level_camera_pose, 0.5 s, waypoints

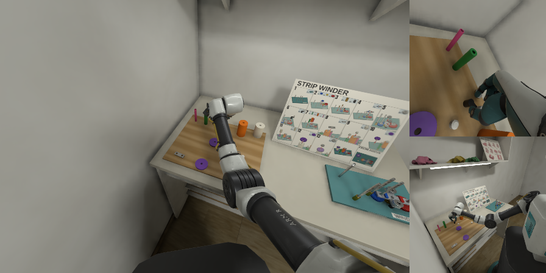R 99 547 609, 13 99 3, -20 0 98, 11, tips 16 28 124, 16 66 125, 6 43 73, -10 40 65, -21 39 59. Base. Head -8 43. Camera 598, 0 72 69, 100 -1 0
R525637402513599503480500598011t500500500i500500500m500500500r500500500l500500500 B500500500 E500500

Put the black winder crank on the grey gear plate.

R525641402513599503480500598017t500496501i500503501m500500501r500500501l501500500
